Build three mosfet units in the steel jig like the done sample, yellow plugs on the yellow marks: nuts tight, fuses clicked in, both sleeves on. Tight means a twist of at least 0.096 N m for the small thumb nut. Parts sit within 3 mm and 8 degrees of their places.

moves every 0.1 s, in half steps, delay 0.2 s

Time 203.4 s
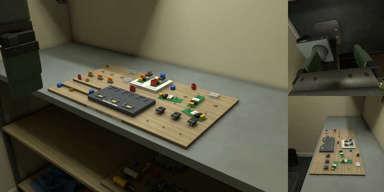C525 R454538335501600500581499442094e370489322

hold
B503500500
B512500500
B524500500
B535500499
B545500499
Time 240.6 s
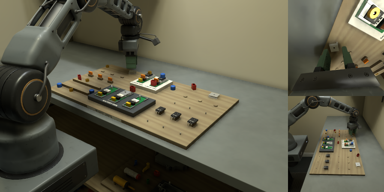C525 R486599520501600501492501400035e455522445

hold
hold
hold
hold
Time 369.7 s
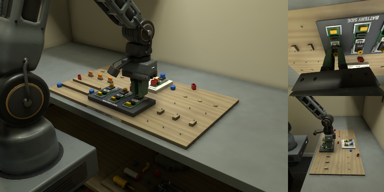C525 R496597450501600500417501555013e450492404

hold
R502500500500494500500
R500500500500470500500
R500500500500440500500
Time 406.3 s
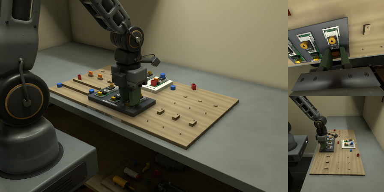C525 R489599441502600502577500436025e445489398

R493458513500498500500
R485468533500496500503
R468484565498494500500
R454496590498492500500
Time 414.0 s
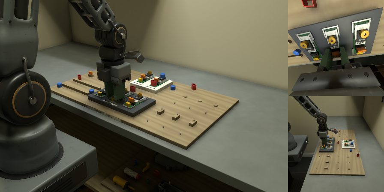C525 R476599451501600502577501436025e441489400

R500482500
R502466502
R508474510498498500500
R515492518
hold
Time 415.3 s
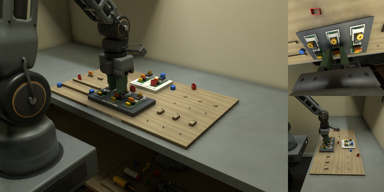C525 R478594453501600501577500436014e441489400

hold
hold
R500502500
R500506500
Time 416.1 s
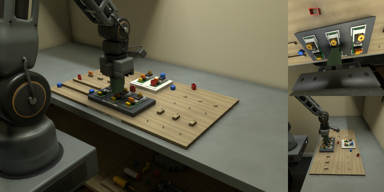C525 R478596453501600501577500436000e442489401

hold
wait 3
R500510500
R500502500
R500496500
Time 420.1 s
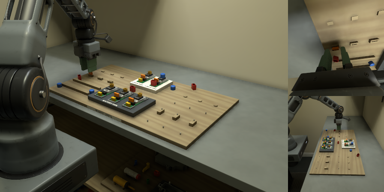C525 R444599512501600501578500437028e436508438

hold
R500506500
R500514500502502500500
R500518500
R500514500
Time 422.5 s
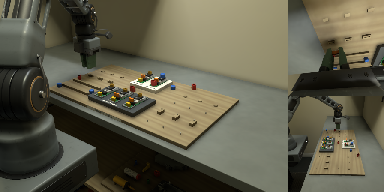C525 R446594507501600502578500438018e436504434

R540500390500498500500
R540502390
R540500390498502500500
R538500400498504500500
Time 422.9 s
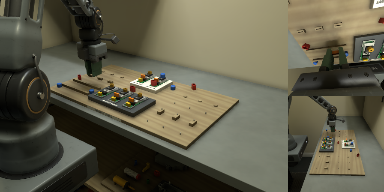C525 R456594481500600503579501439018e438493414

R533500415498504500500
R523500442500504500500
R514502464
R506508483
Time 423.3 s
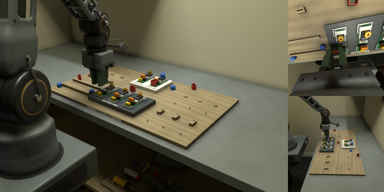C525 R463594462500600503578501437018e438489402

R503512497
hold
R500502500
hold
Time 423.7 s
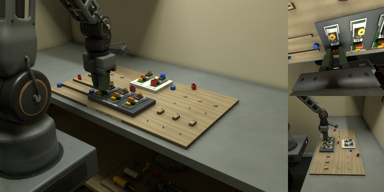C525 R464596460501600502577501437018e438489402

hold
hold
R500504500500502500500
R500508502
R500510502
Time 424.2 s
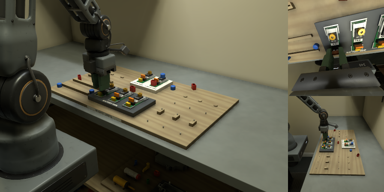C525 R464596460501600502577501436018e438489402

R500510500
R500508500
R500508500
R500508500
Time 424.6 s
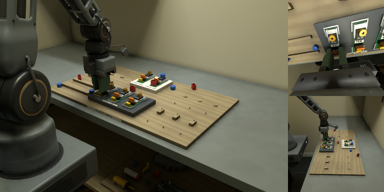C525 R464597460501600503577501436018e438489403

hold
R500508500
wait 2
R500504500
R500500500
hold
R500500500500500500510
R500502500500500500507
hold
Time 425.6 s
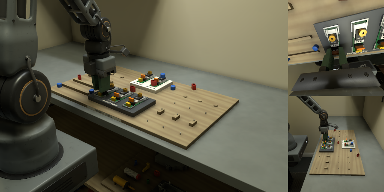C525 R464597460501600502577501436018e438489403

hold
R500498500
R500486500
R502474500
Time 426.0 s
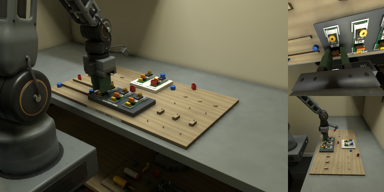C525 R464597460501600502577501436025e438489403

R508480508
R513494515498498500500
R509502514
hold
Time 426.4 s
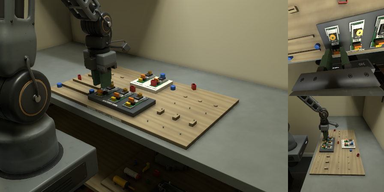C525 R465594462501600502577500437025e438489402

hold
R500500498500500502475
hold
hold
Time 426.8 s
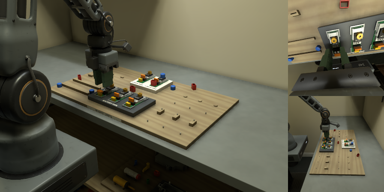C525 R466594463500600501577501437025e439489403

hold
hold
hold
hold
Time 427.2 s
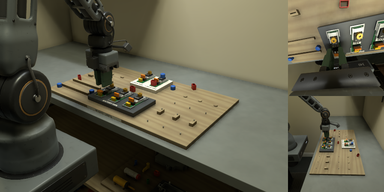C525 R466594463500600501577501437007e439489403

hold
hold
R502504500
R502510500
R500522500
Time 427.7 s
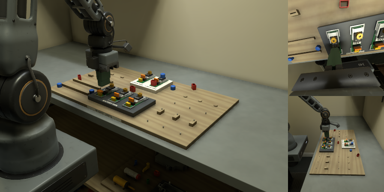C525 R466594463500600501577501437000e439489403

R498530500
R500522500
hold
hold
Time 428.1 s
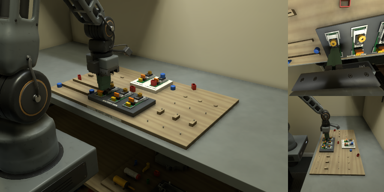C525 R466597463500600502577501437000e440490406

hold
hold
R497500497
R497490497
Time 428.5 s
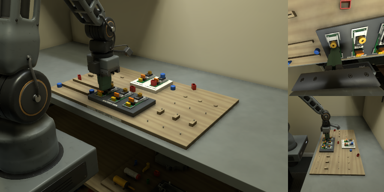C525 R466598463500600502577501437000e440490406

R498486498
R500486500
hold
R500498500
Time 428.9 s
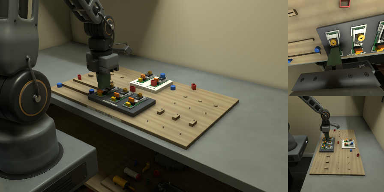C525 R466595463500600501577501437000e439490404

hold
hold
R500500500500500500525
hold
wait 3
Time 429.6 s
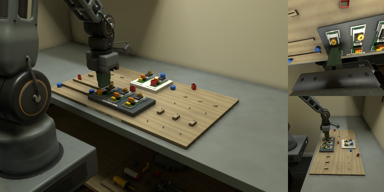C525 R466595463500600501577501437001e439490404

hold
hold
hold
hold
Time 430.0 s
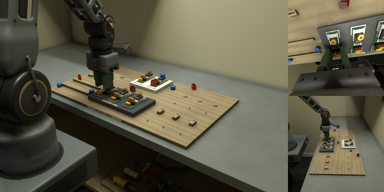C525 R466595463500600501577501437025e439490404

hold
R476500470513500488500
R453500443525500479500
R463500455520498484500
R488502487
R502502502500500500500
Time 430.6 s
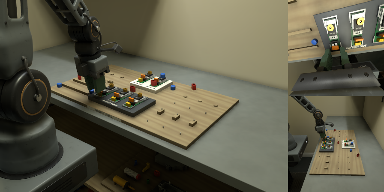C525 R459595455510598514578501437025e433487391

hold
hold
hold
hold
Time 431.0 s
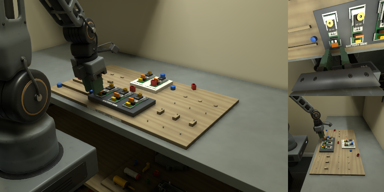C525 R459595455510598514578501437025e433487391

hold
R502506502
R503514503
R503516503
R502514502
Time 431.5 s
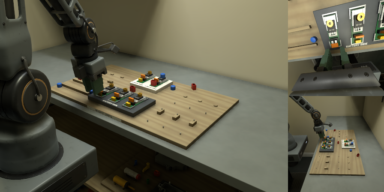C525 R460596455510598514578501437025e433487392

R500510500
R500506500
hold
hold
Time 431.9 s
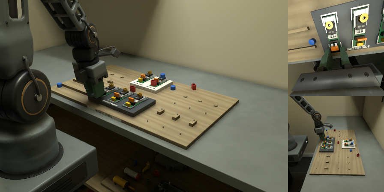C525 R460599455510599514578501437025e434488395

R500500500500500500475
hold
hold
hold
hold
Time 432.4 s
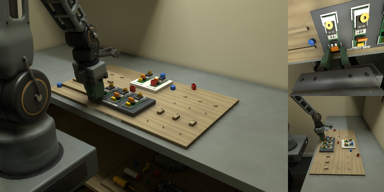C525 R460599456510599514578501437019e434488395

hold
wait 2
R500478500
R500460500498500502500
R493472503490500508500
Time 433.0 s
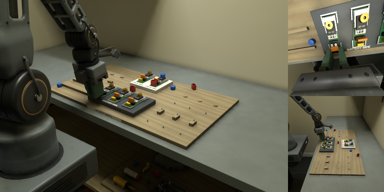C525 R460597456510598514578501437018e434487393

R485492511480500516500
R473500519460500532500
R462498524443500547500
R457498529433500555500
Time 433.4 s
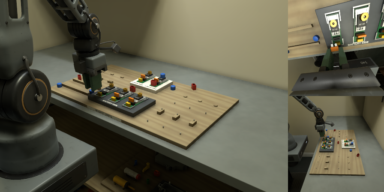C525 R456593457497600496578500437018e436488399

R454494531433502555500
R459492528438500552500
R464494525447500546500
R476508517462500533500
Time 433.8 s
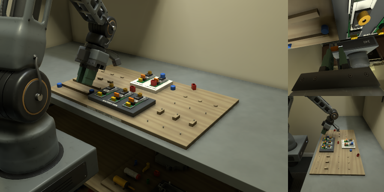C525 R447592464461578451578500437018e445500426

R486520509477500520500
R493522505488500508500
R498518502
R500510500
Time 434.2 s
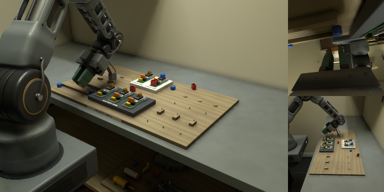C525 R443595467449558436578500437018e448510438

hold
hold
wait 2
R500506500500500500507
R500512500
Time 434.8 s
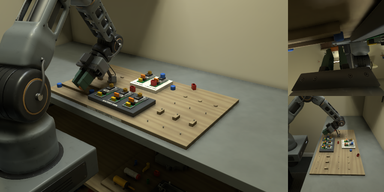C525 R443597467449558436578499437018e449511438

R502512500
R502510500
R502506502
R503500505
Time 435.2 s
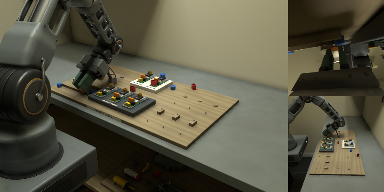C525 R443599467449558436578499437018e449512439

R503498505
R505500503
R505500505
R507500508505500497500
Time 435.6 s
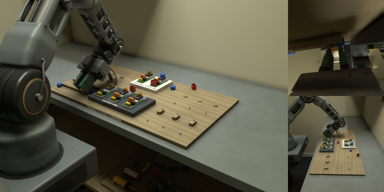C525 R444599467449558436578499437018e449513440

R503504505518500485507
R500506500532500474500
R498504498539500470500
R500504498540500468500
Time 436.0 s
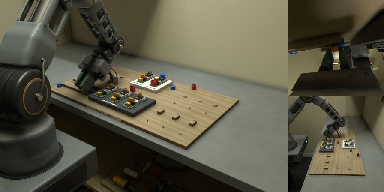C525 R444600468453566441578499437019e447508436

R500506500540500468500
R498506500539500470500
R500506500539500470500
R500506500535500471500
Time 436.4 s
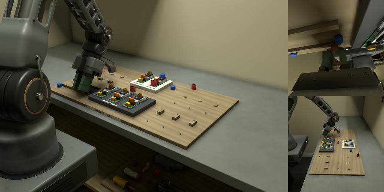C525 R444601467472590466578500437019e441497423

R500504500520500482500
R500500502508500493500
R498496498
R497494495
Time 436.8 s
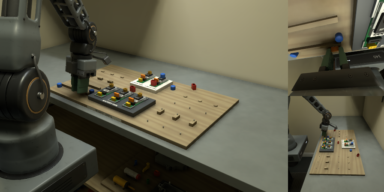C525 R443602467488598486578500437019e437493415

R497496495
R498498498
hold
hold
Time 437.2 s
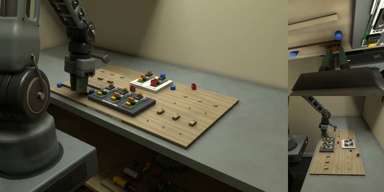C525 R443601467488598486578500437018e437493414

hold
R500478500500500500490
R507458497498500502500
R541456482485502513500
R579466468473502523500
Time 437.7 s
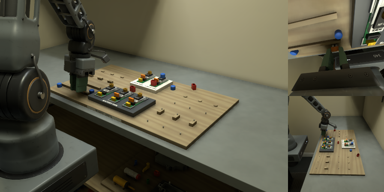C525 R443598466488598486578500437018e436492411

R590480464468500526500
R576492470473500523500
R545504483483500513500
R516512493
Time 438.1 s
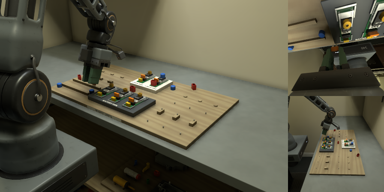C525 R459591460473591468577501436018e446495416

R500510498498498500500
hold
hold
hold
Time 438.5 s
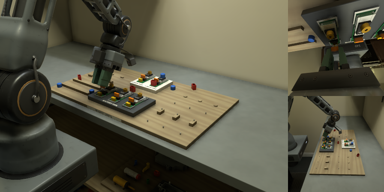C525 R463593459470588463577500437018e447496418

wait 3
R500504500
R500506500498500502500
R500506500
R500504500
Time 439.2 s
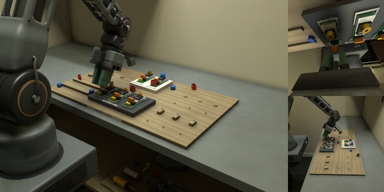C525 R462593459470588463577500437018e448497418

R500502500
R500502500
R502504500
hold
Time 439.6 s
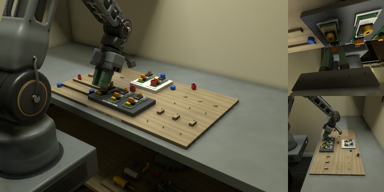C525 R462594459469587462577500437018e448497419

R500504500
R500508500
R498510500
R498510498
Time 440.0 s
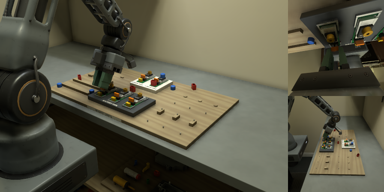C525 R463595459469587462577500437018e448497419

R498510498
hold
hold
R498512498
R498514498
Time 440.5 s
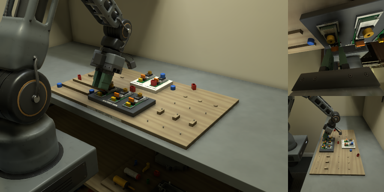C525 R463595459470588463577500437018e448497419

R498516498
R498512498
R498512498
hold
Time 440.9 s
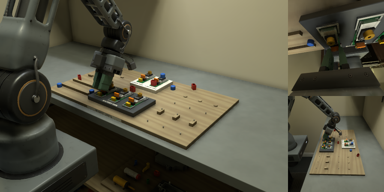C525 R463596459470588463577500437018e449498420

hold
R498506498
R500502500
R500500500
R500500500500500500510
R500500500500500500507
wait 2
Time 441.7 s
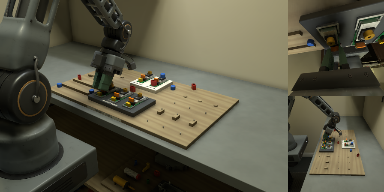C525 R463596459469587462578500437018e449498420

hold
hold
R500498500
R500486500
R502476500505500497500
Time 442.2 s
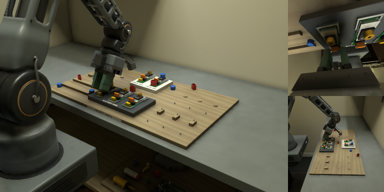C525 R463596459469587462578500437025e449498420

R507486508522500482500
R512504513542500466500
R513510517552500458500
R513508517550500460475
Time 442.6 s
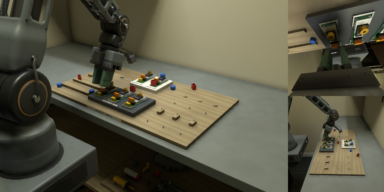C525 R464593460478594473577500437025e446495415

R508504510530500476500
hold
hold
R500500500500500500500
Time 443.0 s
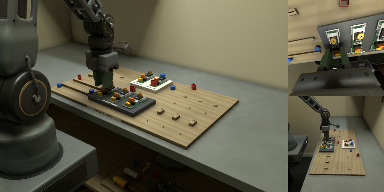C525 R466595463500600501578501437025e439490403

hold
hold
hold
hold
